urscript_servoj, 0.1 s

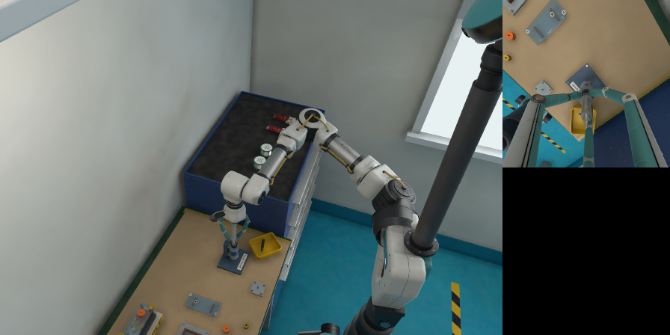R joints 109 42 -106 115 97 -80 150, 551 -138 137, 0 0 -100, 20 -98 0, 22, tips 0 -17 199, 17 3 199, -12 14 199. Torso joints 311. Camera 357 721 1340, 12 -72 -69, -98 -20 4
servoj([1.8979, 0.7285, -1.8558, 2.0108, 1.6933, -1.3916, 2.6126])
rq_move(223)
set_thumb([0.000, -0.017, 0.199])
set_index([0.017, 0.003, 0.199])
set_middle([-0.012, 0.014, 0.199])
set_torso([0.311])

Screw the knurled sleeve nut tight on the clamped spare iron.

servoj([1.8989, 0.7284, -1.8561, 2.0121, 1.6953, -1.3934, 2.6197])
rq_move(220)
set_thumb([0.000, -0.019, 0.199])
set_index([0.017, 0.006, 0.199])
set_middle([-0.016, 0.013, 0.199])
